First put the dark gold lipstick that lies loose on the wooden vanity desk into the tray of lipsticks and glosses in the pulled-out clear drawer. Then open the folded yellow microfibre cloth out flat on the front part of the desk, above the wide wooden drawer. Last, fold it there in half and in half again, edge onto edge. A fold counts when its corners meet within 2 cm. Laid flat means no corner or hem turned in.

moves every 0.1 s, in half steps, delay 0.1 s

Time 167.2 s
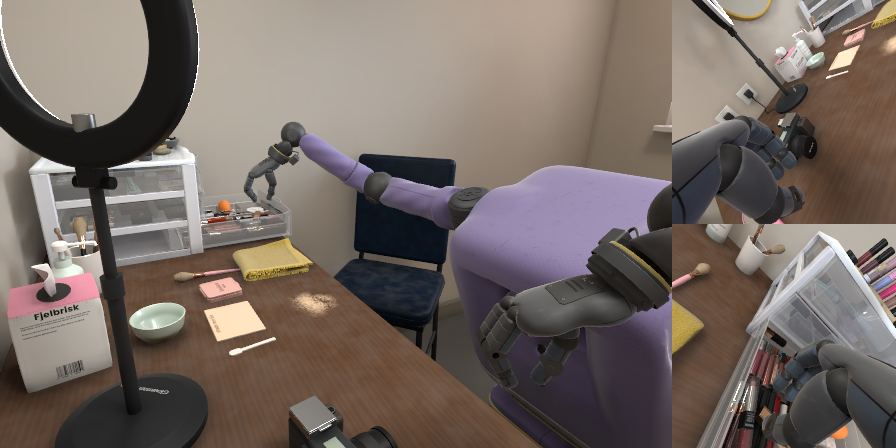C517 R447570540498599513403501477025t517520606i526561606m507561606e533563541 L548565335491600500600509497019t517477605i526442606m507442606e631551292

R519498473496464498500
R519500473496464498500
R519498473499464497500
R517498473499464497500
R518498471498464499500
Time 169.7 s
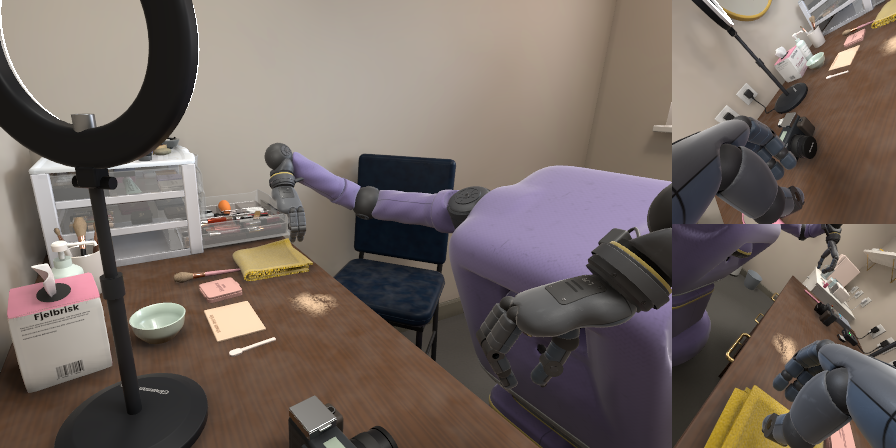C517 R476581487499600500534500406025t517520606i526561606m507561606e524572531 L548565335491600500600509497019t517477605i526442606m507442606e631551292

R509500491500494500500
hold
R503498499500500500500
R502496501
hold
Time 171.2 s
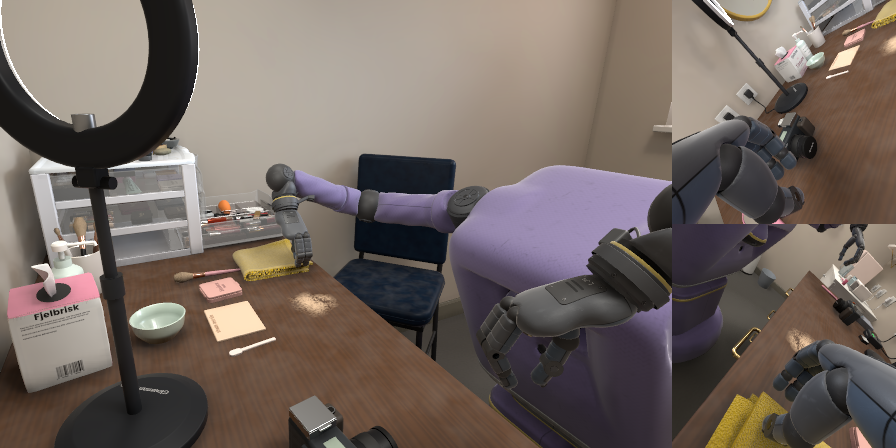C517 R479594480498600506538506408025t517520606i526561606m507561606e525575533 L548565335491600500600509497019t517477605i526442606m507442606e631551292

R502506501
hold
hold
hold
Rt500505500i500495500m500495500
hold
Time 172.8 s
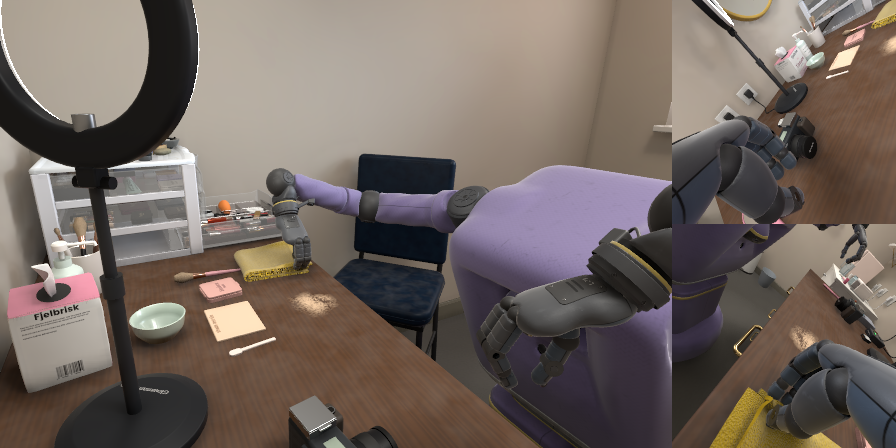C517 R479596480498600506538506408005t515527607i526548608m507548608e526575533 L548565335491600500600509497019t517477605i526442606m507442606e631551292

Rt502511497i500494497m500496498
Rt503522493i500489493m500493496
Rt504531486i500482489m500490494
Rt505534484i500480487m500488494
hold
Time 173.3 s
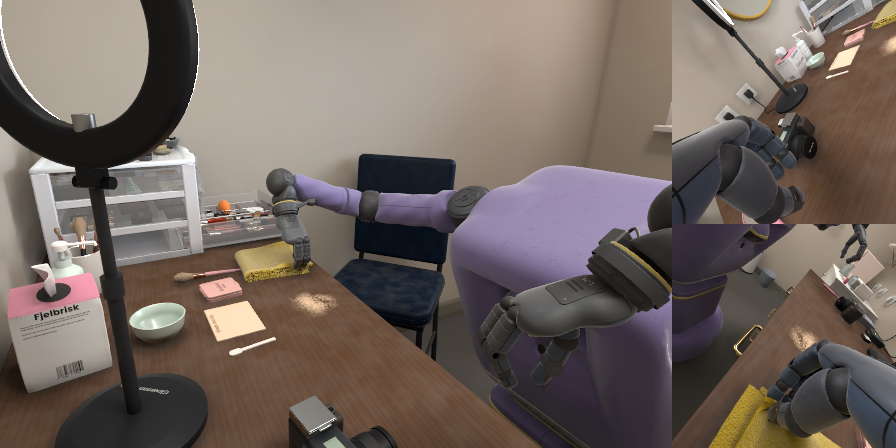C517 R479596480498600506538506408000t516531606i526545607m507545607e526575533 L548565335491600500600509497019t517477605i526442606m507442606e631551292

hold
hold
hold
R503494499
R503488499
R502480501496500498500
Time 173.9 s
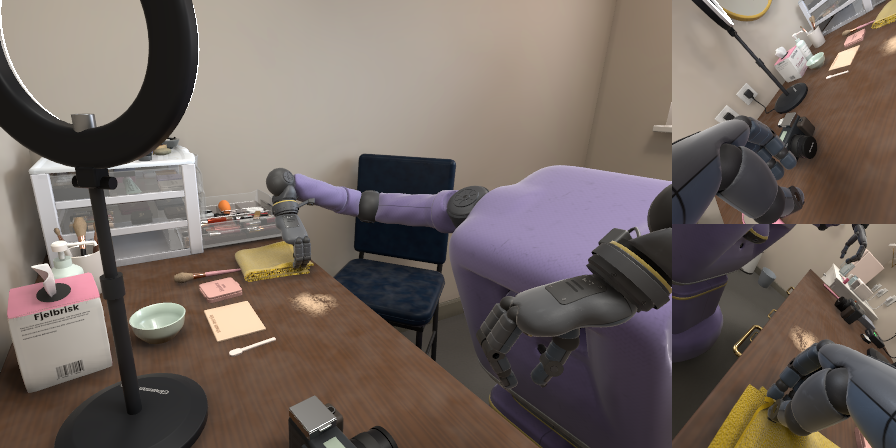C517 R479596480498600506538506408000t517532606i526545607m507545607e526575533 L548565335491600500600509497019t517477605i526442606m507442606e631551292

R502474501494500499500
R502472501494500499500
R502474501495500498500i500479487
R502480501495500498500
R502486501t504532483
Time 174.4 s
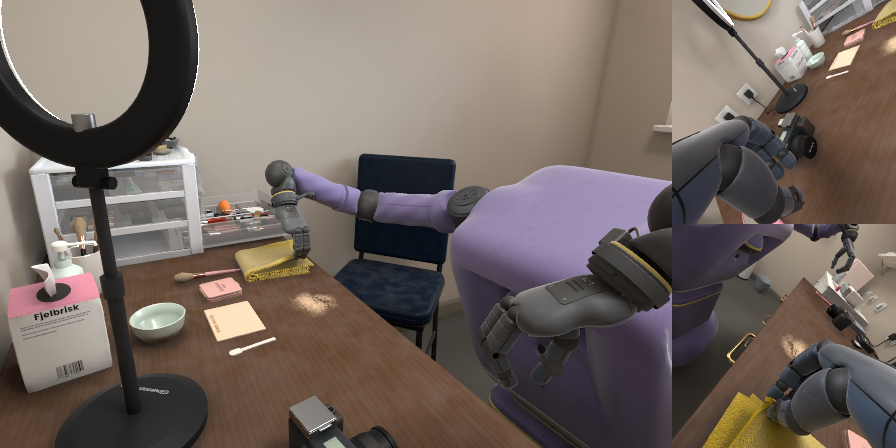C517 R479590480500600501539501408000t517532606i526545607m507545607e525574532 L548565335491600500600509497019t517477605i526442606m507442606e631551292

R502490501
hold
hold
hold
R504484495498504499500
R504468491498510499500
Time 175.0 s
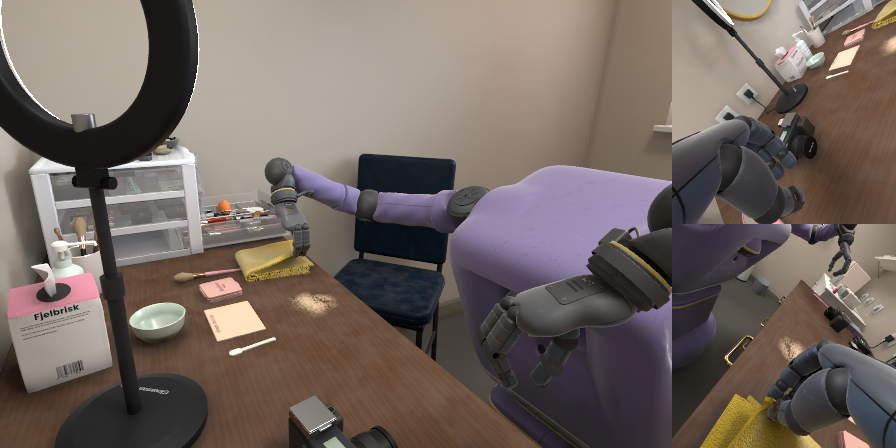C517 R478589480500600500538500408000t517532606i526545607m507545607e525574532 L548565335491600500600509497019t517477605i526442606m507442606e631551292

R504444482496518498500
R504424476496526498500
R504408471494532499500
R506400468494534499500
R509398460494534499500e476470471
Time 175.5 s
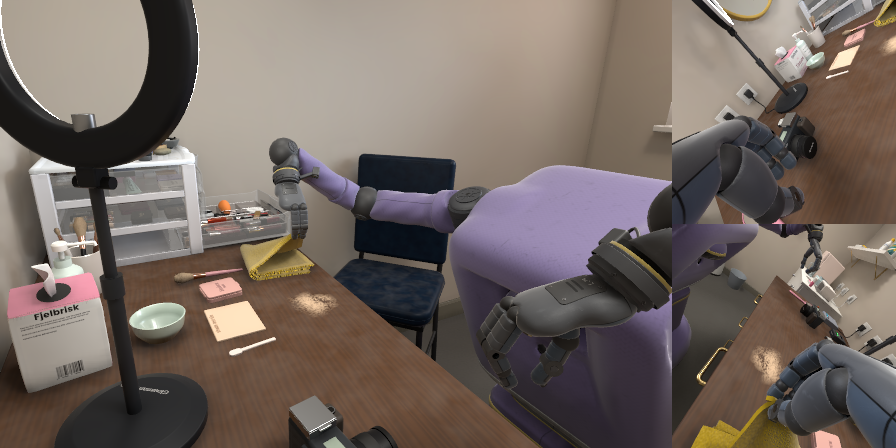C517 R479573474501600496520496402000t516532606i526545607m507545607e522571529 L548565335491600500600509497019t517477605i526442606m507442606e631551292

R512404455494534499500
R518408447491534500500
R521414439490532502500
R523418436490532502500
R526418433488532501500
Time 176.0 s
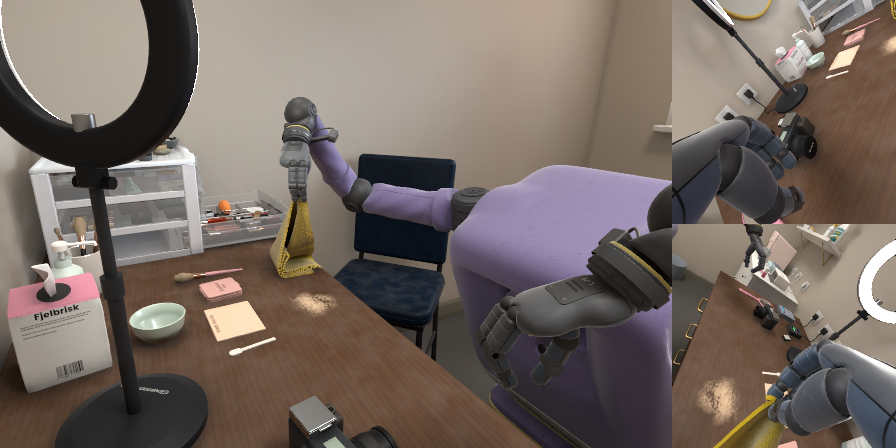C517 R483546459497599488485488402000t516532606i526545607m507545607e515561519 L548565335491600500600509497019t517477605i526442606m507442606e631551292

R529418432488530501500
R527418431490530502500
R527420431489532504500
R529424427489532504500
R532430425489532506500
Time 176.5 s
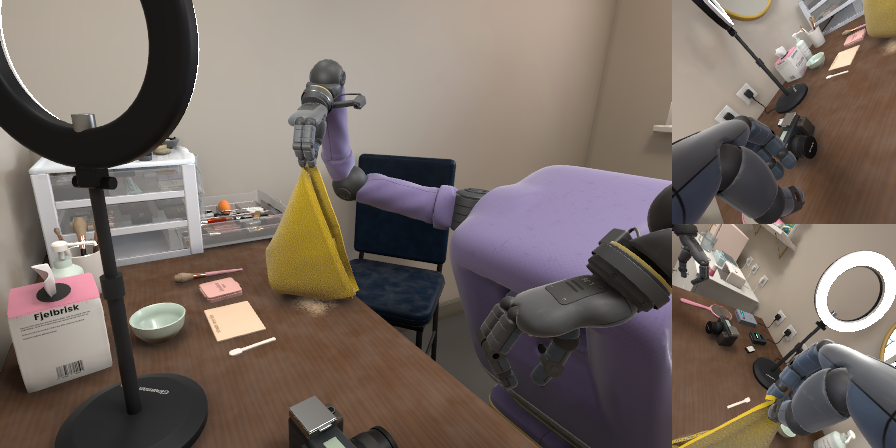C517 R488526442491598481461479411000t516532606i526545607m507545607e510551508 L548565335491600500600509497019t517477605i526442606m507442606e631551292

R534438421490532507500
R535442417490530508500
R537446414490530508500e506442434
R538448412490530508500
R540450413490528508500
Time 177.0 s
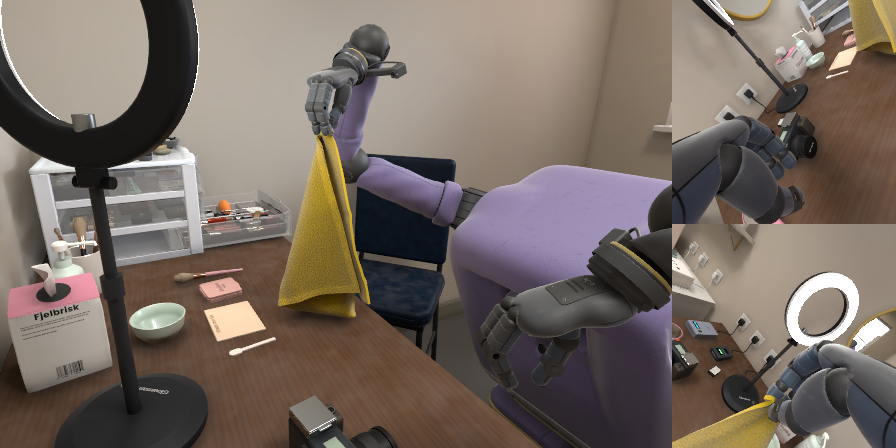C517 R497510420478595476439468428000t516533606i526545607m507545607e510536490 L548565335491600500600509497019t517477605i526442606m507442606e631551292

R542458412492522507500
R544464412493516506500
R544474417496510505500
R540482426496504505500
R531488446 L501496503
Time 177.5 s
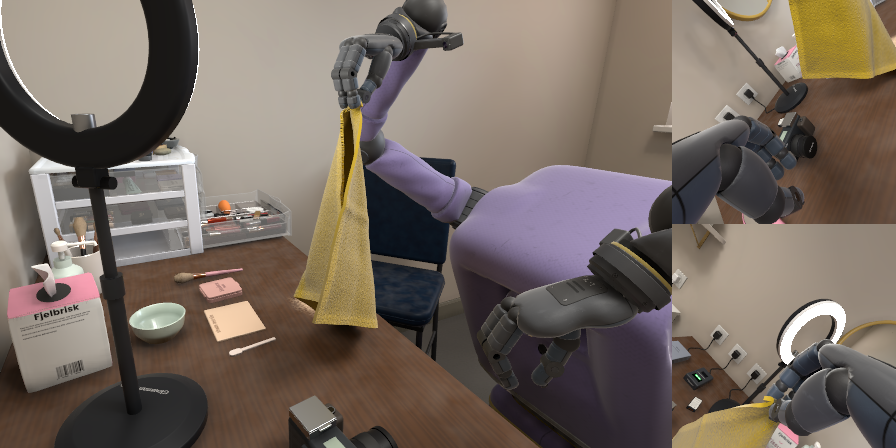C517 R508500396468591474429459443000t516533606i526544607m507544607e517522469 L548565335491600500600509497019t517477605i526442606m507442606e631551292

R521492468
R511496485
hold
hold
hold
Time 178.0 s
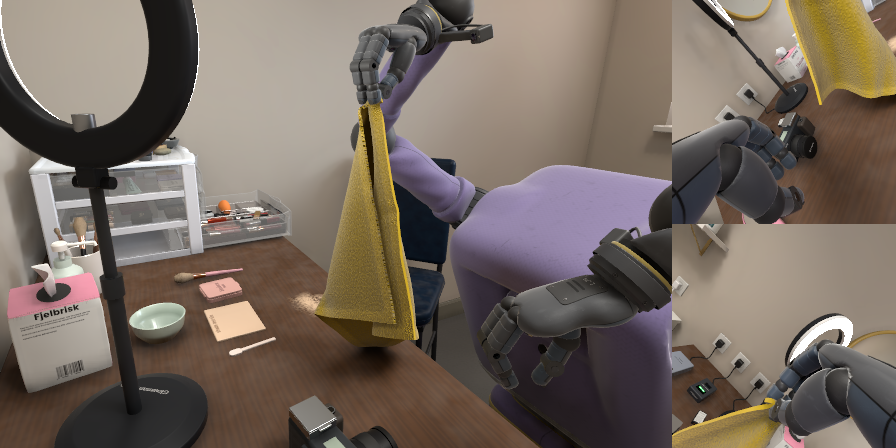C517 R512498387467591473429458444000t516533606i526544607m507544607e521519462 L548565335491600500600509497019t517477605i526442606m507442606e631550292

hold
hold
R501496507
hold
hold
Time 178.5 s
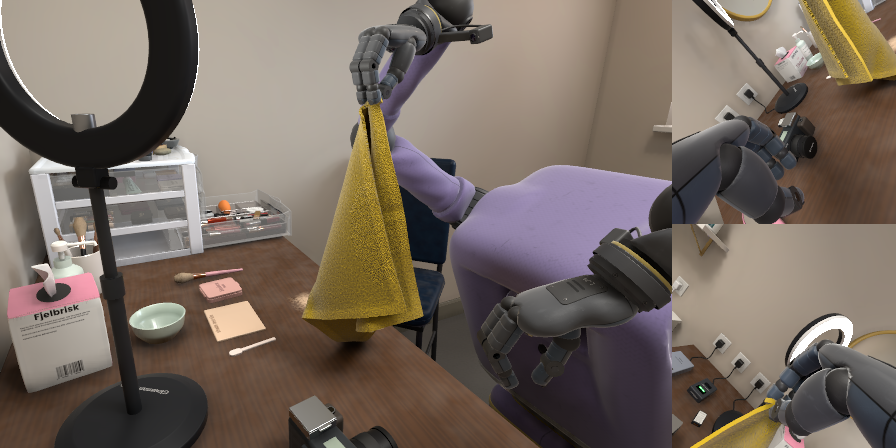C517 R512498387467591473429458444000t516533606i526544607m507544607e520519462 L548565335491600500600509497019t517477605i526442606m507442606e631550292

R501498503
hold
hold
hold
hold
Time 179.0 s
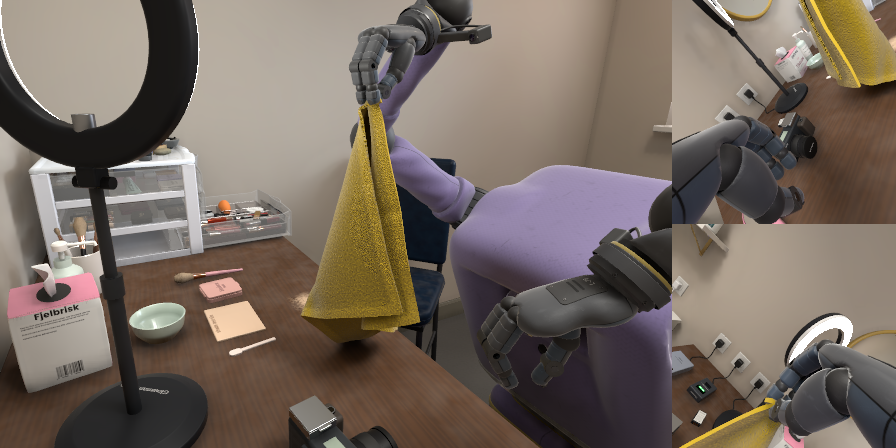C517 R512498387467591473429458444000t516533606i526544607m507544607e520520463 L548565335491600500600509497019t517477605i526442606m507442606e631550292

hold
hold
hold
hold
hold
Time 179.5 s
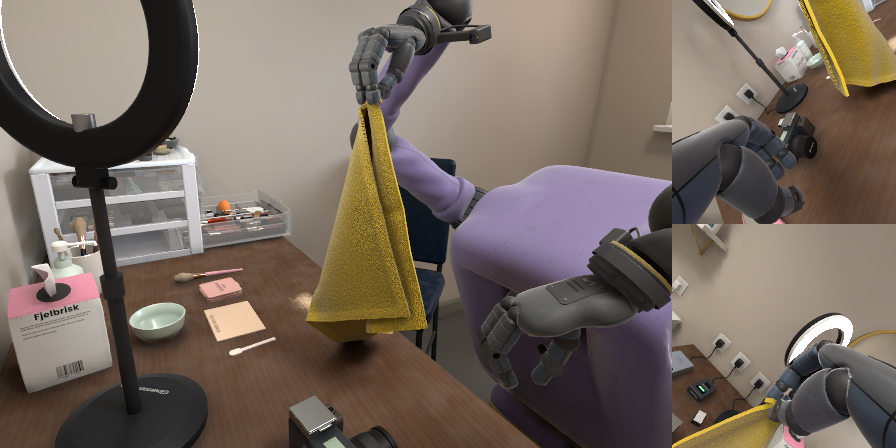C517 R512498387467591473429458444000t516533606i526544607m507544607e520520463 L548565335491600500600509497019t517477605i526442606m507442606e631550292

hold
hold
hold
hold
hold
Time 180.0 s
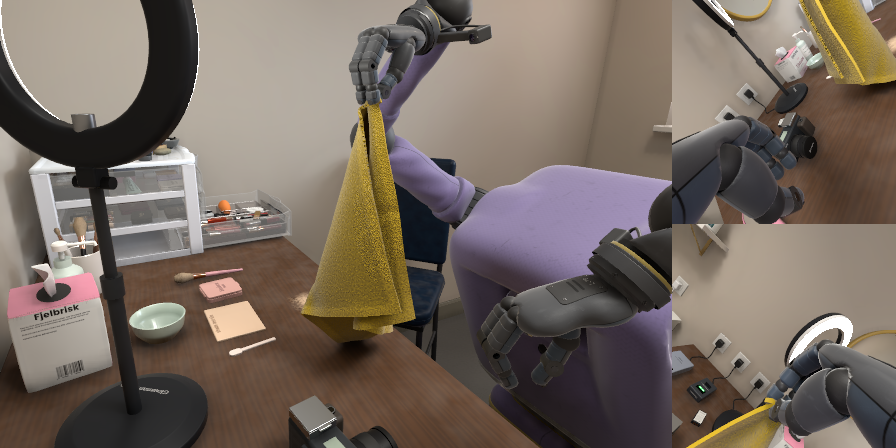C517 R512498387467591473429458444000t516533606i526544607m507544607e520520463 L548565335491600500600509497019t517477605i526442606m507442606e631550292

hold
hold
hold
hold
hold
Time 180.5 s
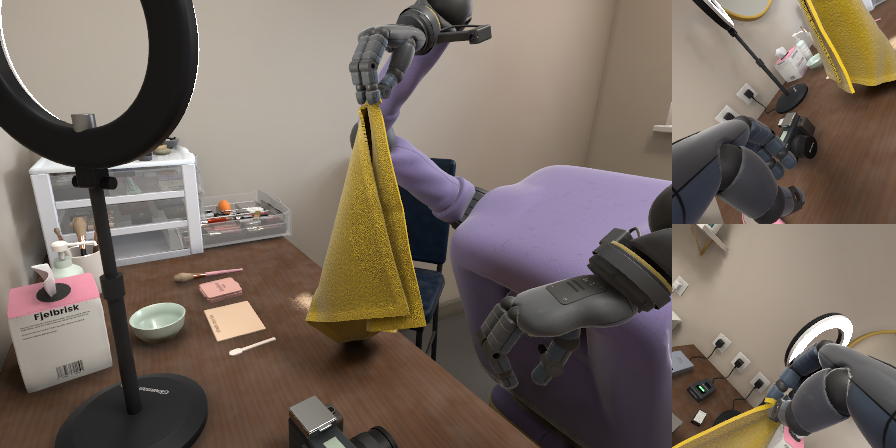C517 R512498387467591473429458444000t516533606i526544607m507544607e520520463 L548565335491600500600509497019t517477605i526442606m507442606e631550292

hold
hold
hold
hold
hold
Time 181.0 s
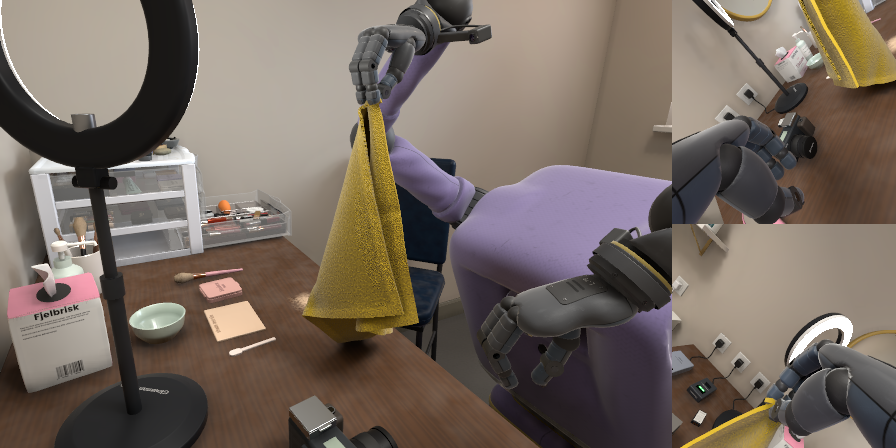C517 R512498387467591473429458444000t516533606i526544607m507544607e520520463 L548565335491600500600509497019t517477605i526442606m507442606e631550292

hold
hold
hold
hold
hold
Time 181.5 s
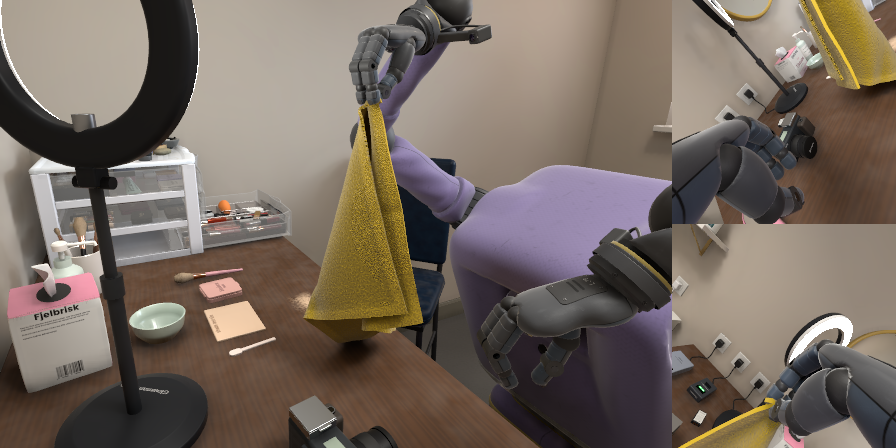C517 R512498387467591473429458444000t516533606i526544607m507544607e520520463 L548565335491600500600509497019t517477605i526442606m507442606e631550292

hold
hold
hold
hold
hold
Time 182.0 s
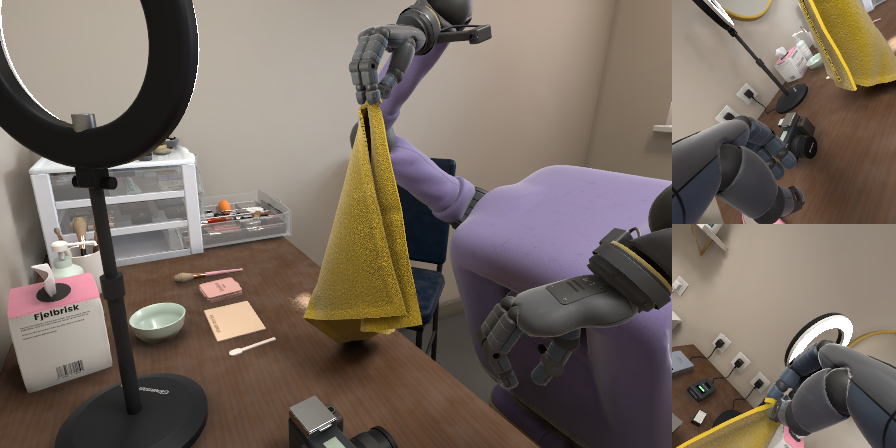C517 R512498387467591473429458444000t516533606i526544607m507544607e520520463 L548565335491600500600509497019t517477605i526442606m507442606e631550292

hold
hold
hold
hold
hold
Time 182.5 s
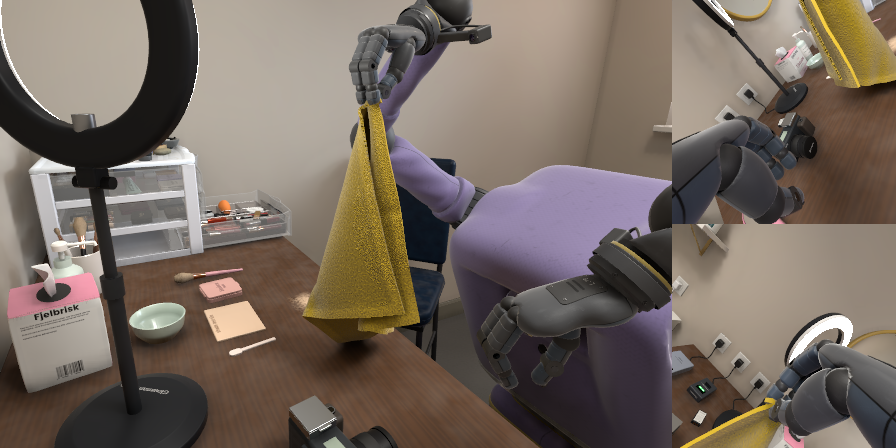C517 R512498387467591473429458444000t516533606i526544607m507544607e520520463 L548565335491600500600509497019t517477605i526442606m507442606e631550292

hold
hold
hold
R501498503500502500500
R494506504500504500500
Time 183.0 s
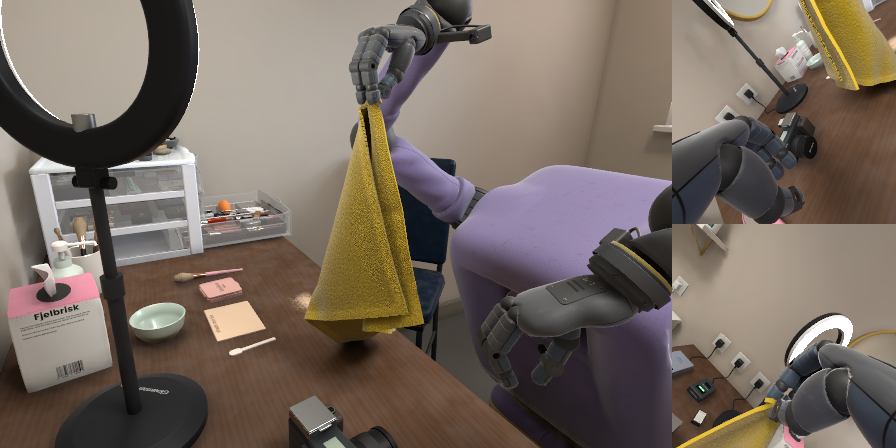C517 R512498387467591473429458444000t516533606i526544607m507544607e520520463 L548565335491600500600509497019t517477605i526442606m507442606e631550292

R484516506500506500500
R473534512503508499500e482522516
R466550517503510497500e476530524
R466564526505512494500e475528539
R467572533507512490500e476530544
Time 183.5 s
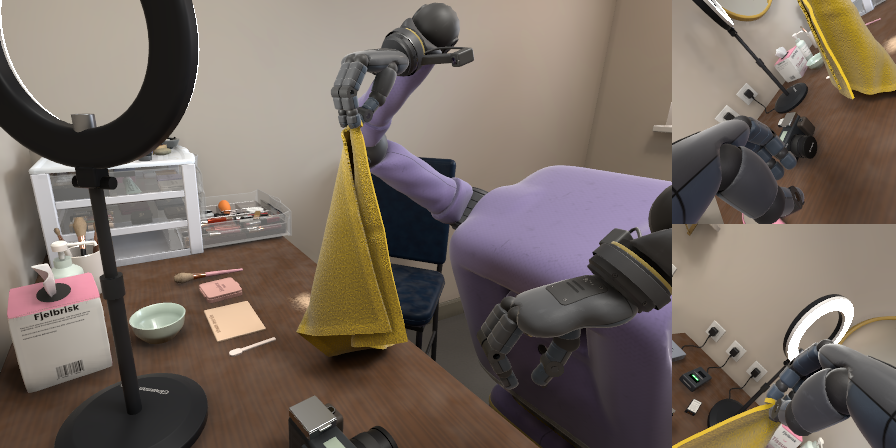C517 R506508390467592477424460448000t516533606i526544607m507544607e517523466 L548565335491600500600509497019t517477605i526442606m507442606e631551292

R473574540507510490500e478530549
R476576544508506488500e478534558
R480570553506504487500e481536557
R483564561505504489500e481540557
R483566562507504490500
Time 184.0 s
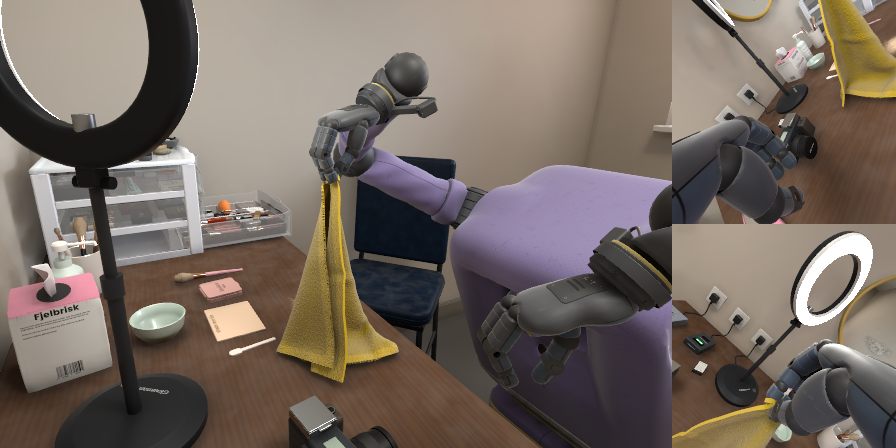C517 R499529402475596485417471452000t516533606i526544607m507544607e511531480 L548564335491600500600509497019t517477605i526442606m507442606e631550292

R485560566507504490500
R486558569505504489500
R486560569505502489500
R488558569506502492500
R491556573506502492500t505531484
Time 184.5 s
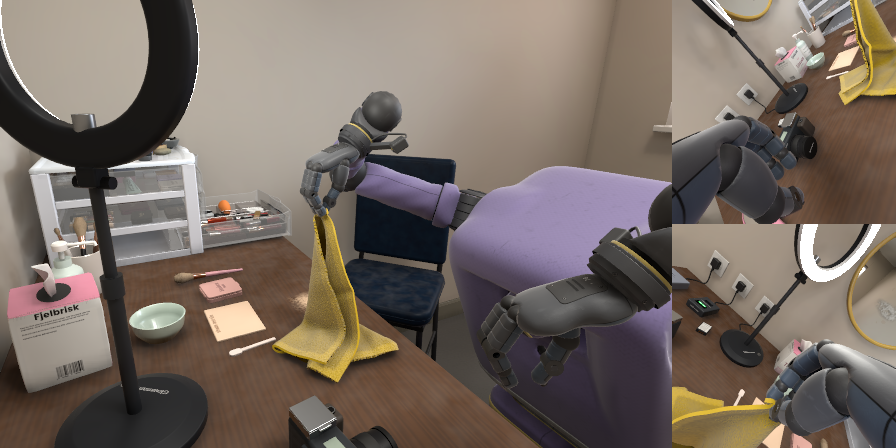C517 R494548422485598492413483453000t516533606i526544607m507544607e509546502 L548564335491600500600509497019t517477605i526442606m507442606e631551292

R495552574504500491500
R495550574503500493500e529534581
R496546571502500495500
R498540563502500495500m500489494
R497530545504500495500
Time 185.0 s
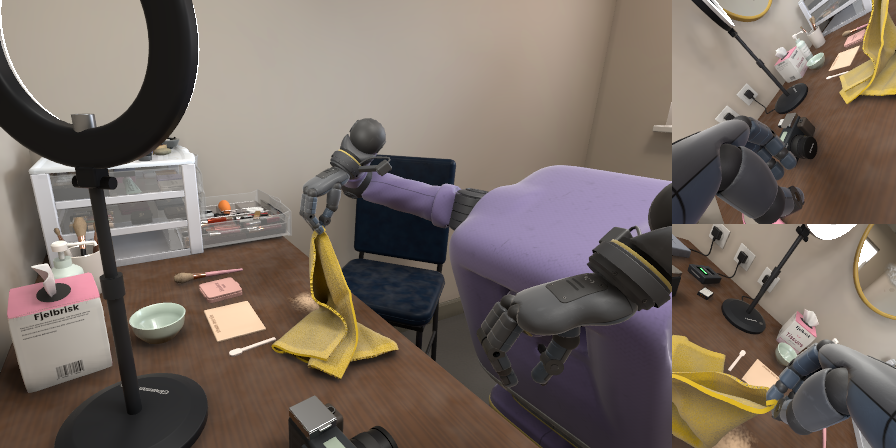C517 R493561439490599494412489453000t514535605i526543606m507543606e515553519 L548564335491600500600509497019t517477605i526442606m507442606e631551292

R498518530
R500508513501500498500
R502500505
hold
hold
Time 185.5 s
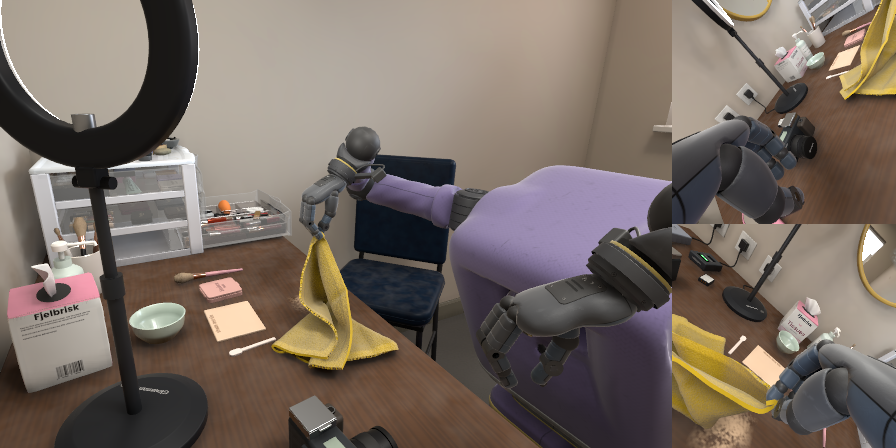C517 R492565445493600496412492453000t514535605i526543606m507543606e519556526 L548565335491600500600509497019t517477605i526442606m507442606e631551292

hold
hold
R503496499
R503496497
hold
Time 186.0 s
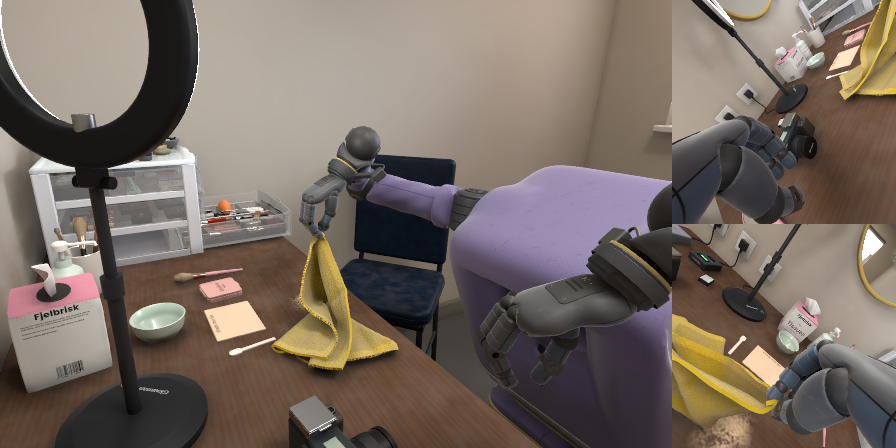C517 R492565445493600496412492453000t514535605i526543606m507543606e519556526 L548564335491600500600509497019t517477605i526442606m507442606e631551292

hold
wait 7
L496502509500502500500
L486506522501504503500
L470512537501508503500
L460516550500514504500
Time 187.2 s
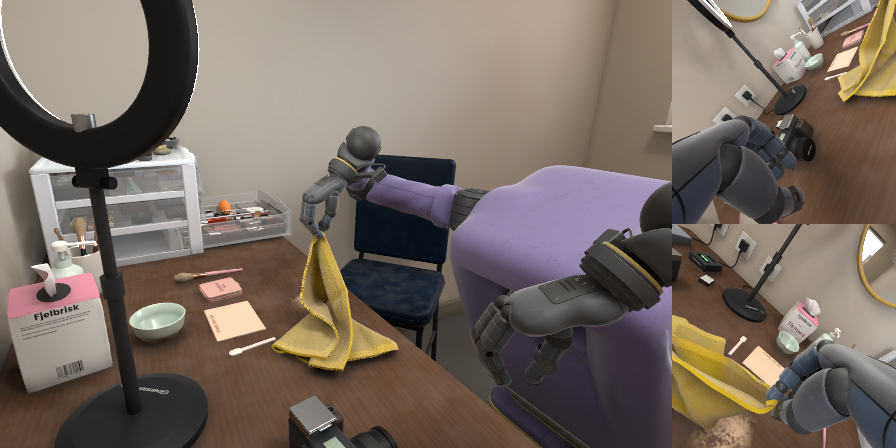C517 R492565445493600496412492453000t514535605i526543606m507543606e519556526 L546565337491600501599509495019t517477605i526442606m507442606e629551292

L450520561500516504500
L446524566502516505500e434506520
L445524567502518505500
L445524567501518507500
L445526567501516507500
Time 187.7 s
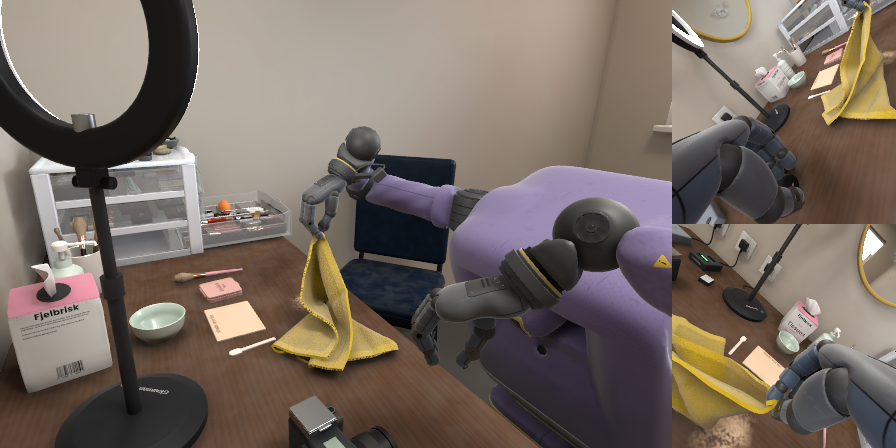C517 R492565445493600496412492453000t514535605i526543606m507543606e519556526 L532572353487599503597513481019t517477605i526442606m507442606e613552297

L445526567502516505500
L445528567502518505500e436518539
L446528566502518505500e442518540
L450526561502516505500e447520540
L458522553502514505500
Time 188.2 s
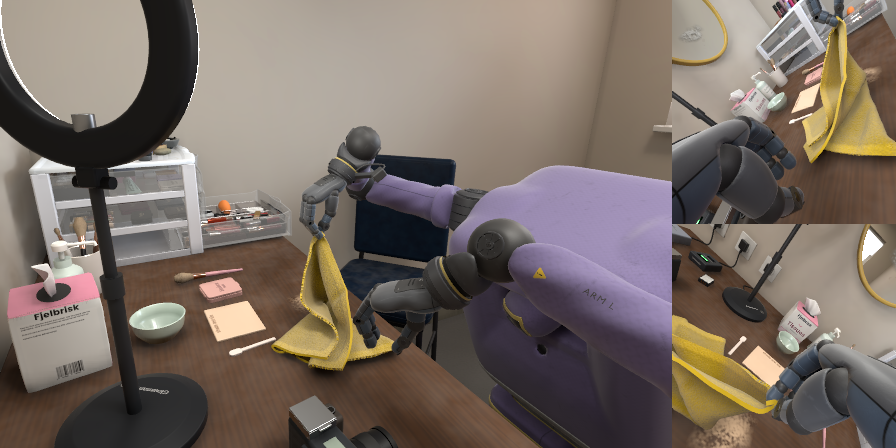C517 R492565445493600496412492453000t514535605i526543606m507543606e519556526 L516580371483598507592518465019t517477605i526442606m507442606e595557306

L469518539500510504500
L480508524500506504500
R503496499 L492502512
hold
hold
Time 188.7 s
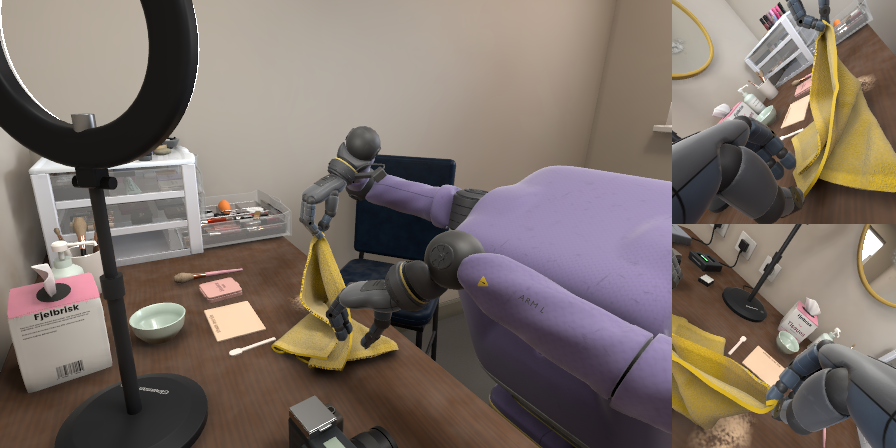C517 R492565445493600496412492453000t514535605i526543606m507543606e519556526 L508585380481598509588521458019t517477605i526442606m507442606e587560313

hold
hold
L502502501503500503500
L501510503505498509500
L499518502507494514500
L498526504509492519500
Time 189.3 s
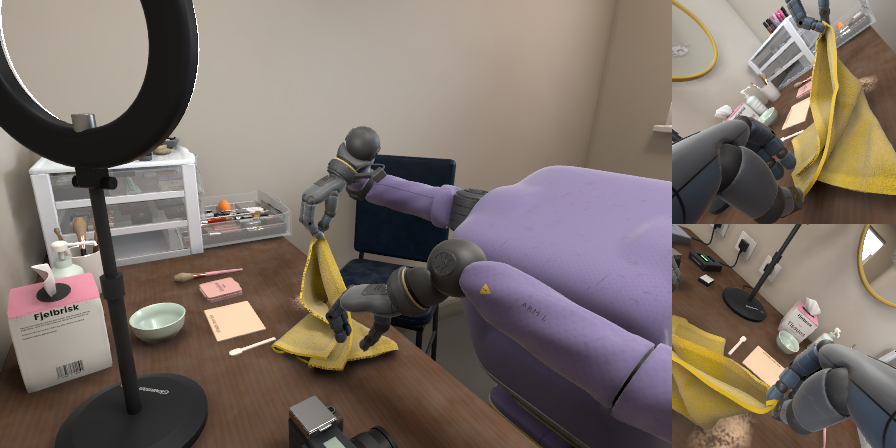C517 R492565445493600496412492453000t514535605i526543606m507543606e519556526 L508586381476597511588526460019t517477605i526442606m507442606e588562312

L498530505510494522500
L495532506509494519500
L493528506505496513500
L491524505503498508500
L491518505
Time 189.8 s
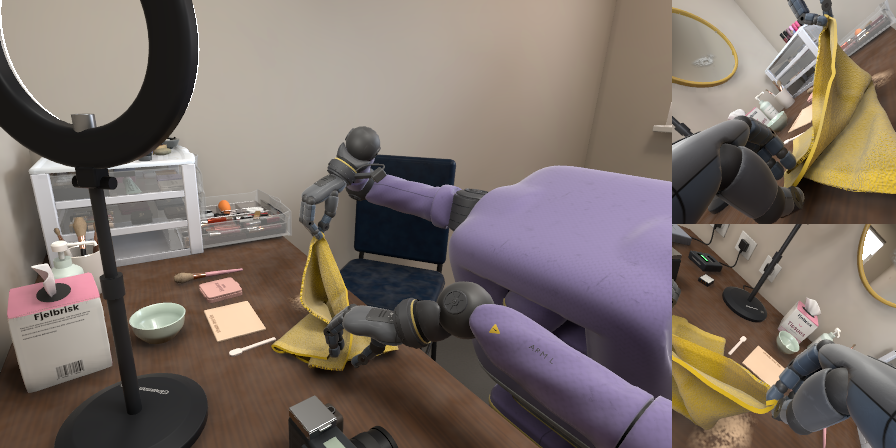C517 R492565445493600496412492453000t514535605i526543606m507543606e519556526 L505595383461591515584542466019t517477605i526442606m507442606e590573311

L491514505
L494508504
L497502503
hold
hold
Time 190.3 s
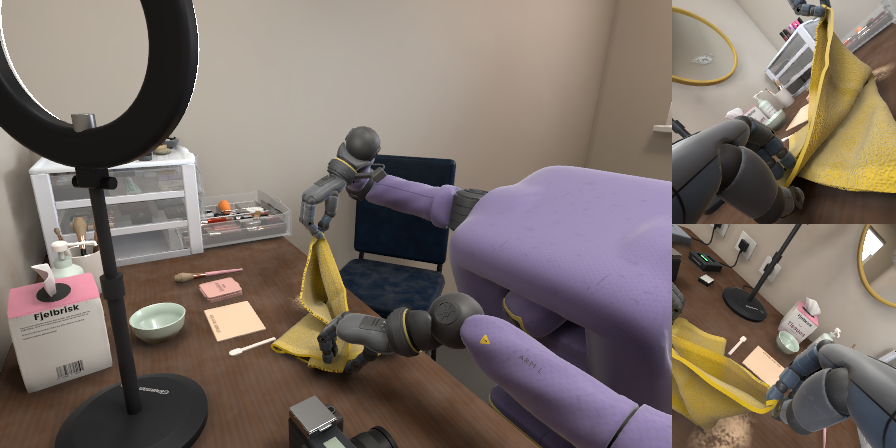C517 R492565445493600496412492453000t514535605i526543606m507543606e519556526 L503598384460591516584543467019t517477605i526442606m507442606e589577312

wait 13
L499496502t500496500i500505500m500505500
L497494503e494490504
L497494503t500496500i500505500m500505500
L497494503t500496500i500505500m500505500
L497494503t500496500i500505500m500505500
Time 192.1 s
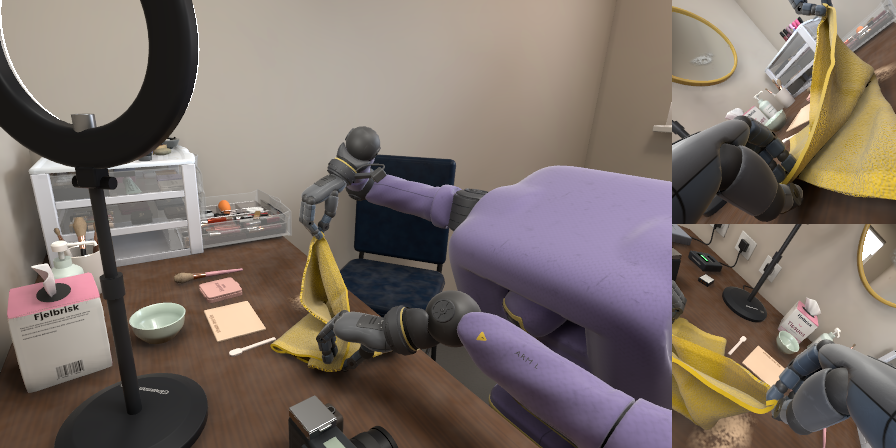C517 R492565445493600496412492453000t514535605i526543606m507543606e519556526 L502597384460591515584542467011t517474605i526447606m507447606e588575313

L497494503t500496500i500505500m500505500
Lt500496500i500505500m500505500
L503496499t500496500i500505500m500505500
Lt500496500i500505500m500505500
L503496499t500494500i500506500m500506500
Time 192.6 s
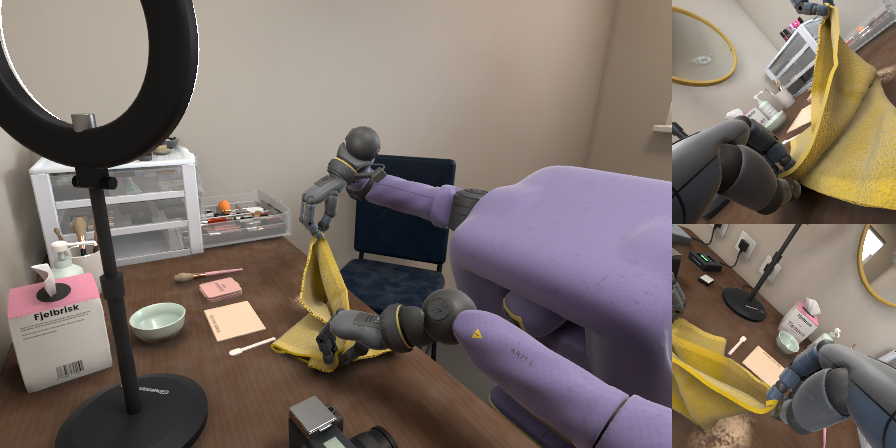C517 R492565445493600496412492453000t514535605i526543606m507543606e519556526 L501597384460591516584542467000t517469606i526454607m507454607e588575314

Lt500495499i500504499m500504499
Lt501485495i500510495m500507497
Lt503473488i500518489m500511494
Lt504465482i500523485m500514492
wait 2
R503496499 L504490500
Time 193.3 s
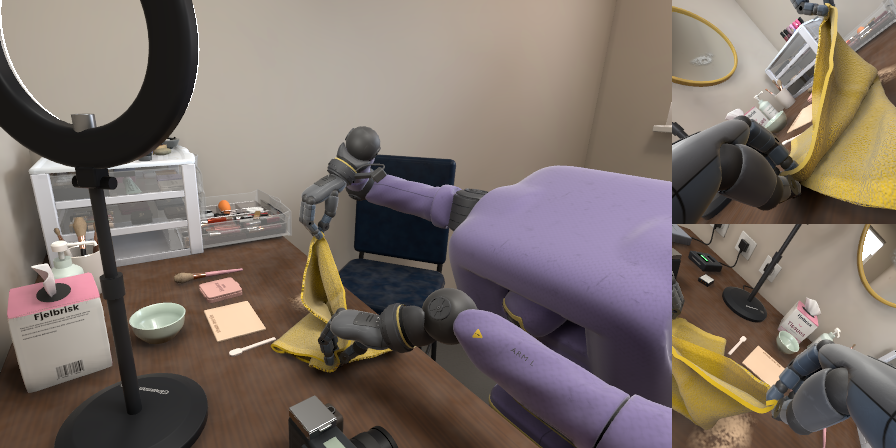C517 R492565445493600496412492453000t514535605i526543606m507543606e519556526 L501597384460591515584543467000t517468606i526456608m507456608e588575314

R503494499 L508480501500498500500
R503490499 L512462503500496500500
R504488500 L515448507501496498500
R505484502 L522432510499492497500
R507480503499500502500 L530420511499490497500
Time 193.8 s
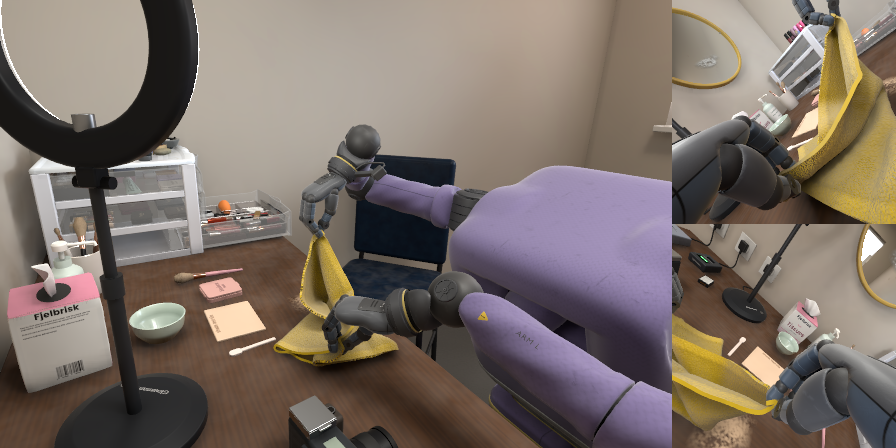C517 R492564444493600496412492453000t514535605i526543606m507543606e519556525 L503590385461591515585542469000t517468606i526456608m507456608e587571313

R509474504499498502500 L537410515499486497500e492442507
R511472505 L542404515500484496500e492432512
R512468508499498502500 L543402517500484496500e493432516
R514464508 L545402518500484496500e493430521
R518454513498498504500 L548404520500482496500e495426526
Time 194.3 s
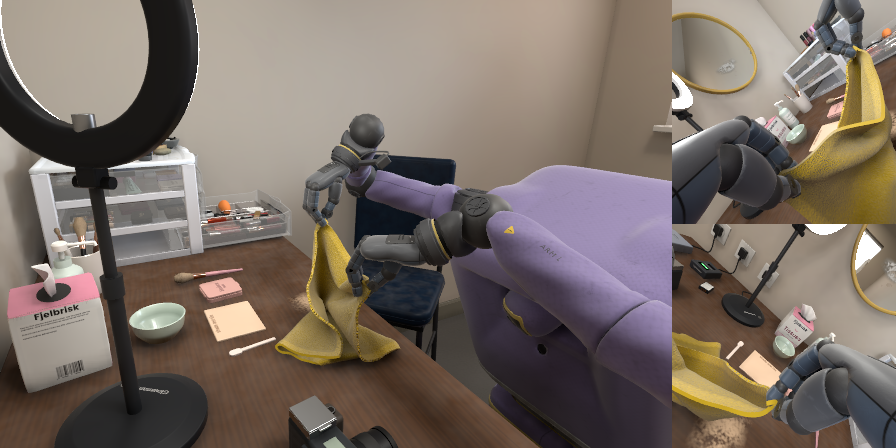C517 R494557446491600495413490452000t514535605i526543606m507543606e519554525 L512566389462592510590539480000t517468606i526456608m507456608e585555316

R526440516498496505500 L552406521500480496500
R532426521498496505500 L556408521500478496500
R538418524496496505500 L560412523498476495500
R539414525496494505500 L560414523498476495500
R540416527497494507500e512462499 L561418526500476496500e528406546
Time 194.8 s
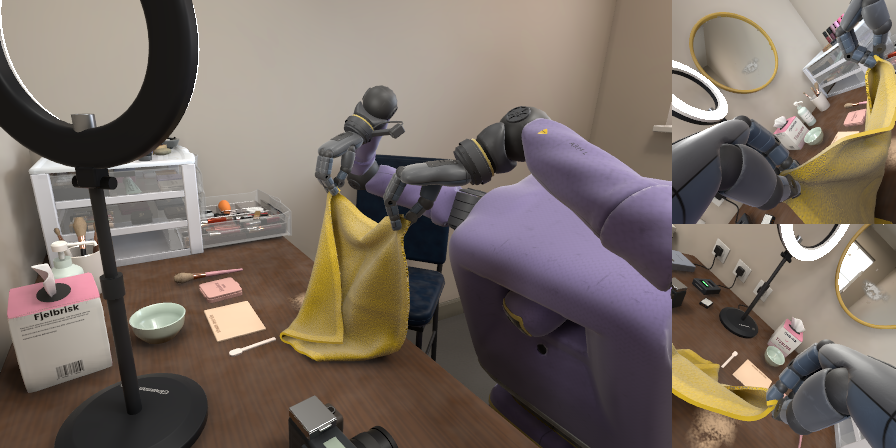C517 R500541451488599492415485450000t514535605i526543606m507543606e520548525 L526541395465594502594535498000t517468606i526456607m507456607e585534325

R544430529497494507500e521464512 L563432526500474496500e541402545
R549446533497494507500 L565446525500472496500e544416544
R551468537494494508500 L565470525499472493500e533438544
R551488537494492508500 L562490524499474493500e523456541
R545506531497492507500 L554506522500478496500e520466533
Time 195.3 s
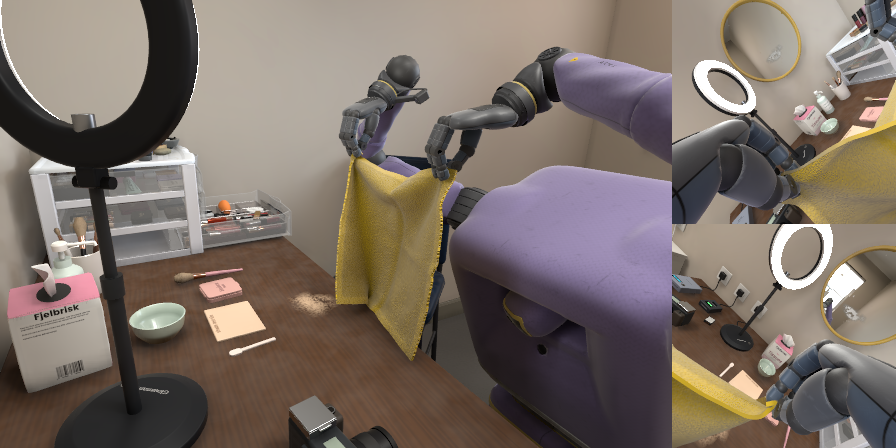C517 R512525459482597487419478446000t514535605i526543606m507543606e525542528 L542525402470595494593530521000t517468606i526457607m507457607e594511338

R536520523498496505500 L542522515500482496500e520474520
R521536512498498504500 L524536506e506492507
R507546503 L509546500500496500500e491508496
R495552496 L496554494e481520489
R488552492 L489554491501500498500e480524486
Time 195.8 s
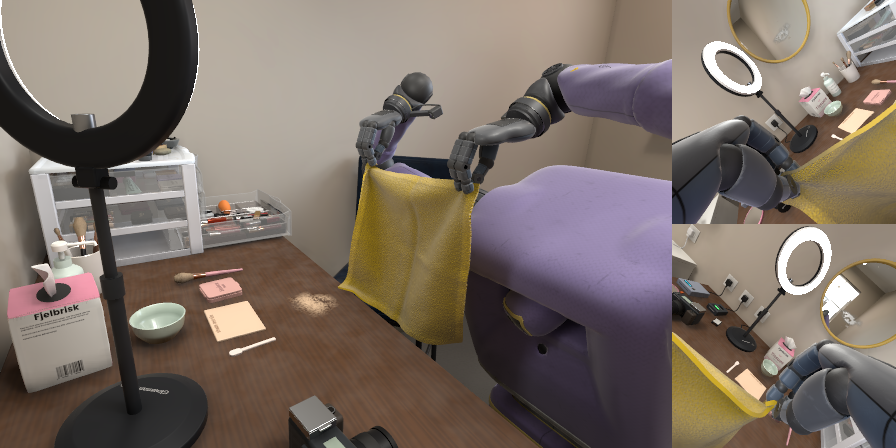C517 R519533465477596484422472443000t514535605i526543606m507543606e532548538 L551533405474596490590528533000t516468606i526457607m507457607e597505343

R476554485 L476554485
R463554479501500498500 L463552479501500498500
R453554472 L453552474
R446554469501500498500 L446552469501500498500
R441554466502500496500 L442554467502500496500
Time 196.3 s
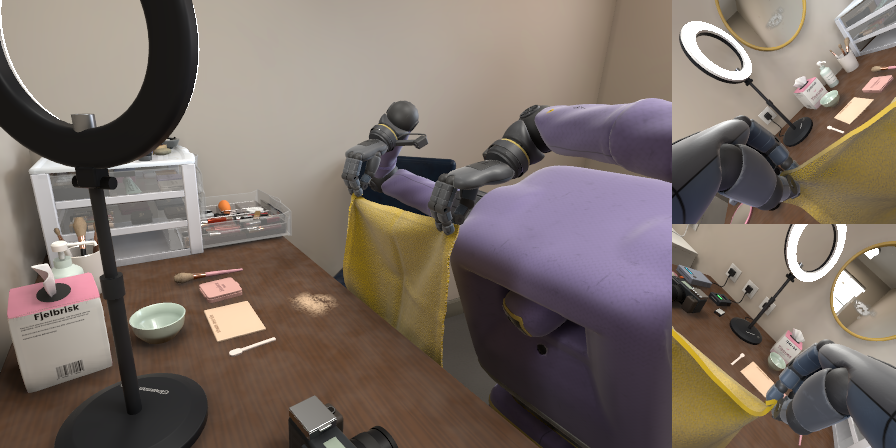C517 R511548460479597485422474443000t514535605i526543606m507543606e536555542 L543548401475596490590526534000t516468606i526457607m507457607e591513339

R439552466 L439554466503500497500
R435552464503500499500 L435552464503500497500e480544476
R431552462503500497500 L431550462502500496500e484540477
R430550461502500496500 L430548461502500496500e477554478
R426550460502500496500 L426550460502500496500
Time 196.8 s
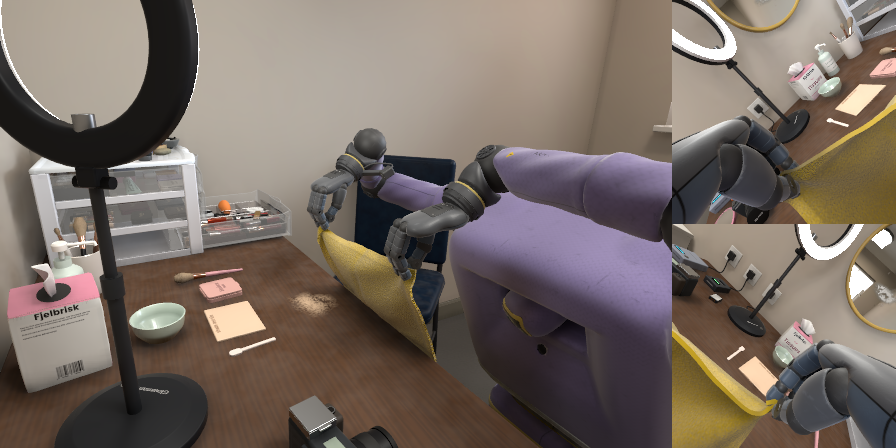C517 R493564451482598487422478442000t514535605i526543606m507543606e530558538 L525564391479597492591522534000t516468606i526457607m507457607e585524332

R425552457503500497500 L424550459502500495500
R427548458503502497500 L426546460502500496500
R429548459 L426546460503500499500
R430548461501500498500e464514453 L424546459503500499500e483542503
R431546462e467512452 L423544456e482538510
